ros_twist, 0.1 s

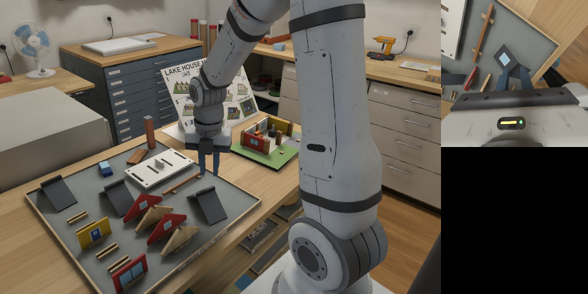R 441 -66 121, 0 -1 -100, -77 -64 0, 23. Base. Camera -56 345 585, 63 -57 -52, -67 -74 1

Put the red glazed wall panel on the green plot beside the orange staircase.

twist: {linear: {x: -0.070, y: 0.234, z: 0.007}, angular: {x: 0.02, y: -0.08, z: -0.55}}
gripper: {position: 0.026}
cmd_vel: {linear: {x: 0.000, y: 0.000}, angular: {z: 0.00}}
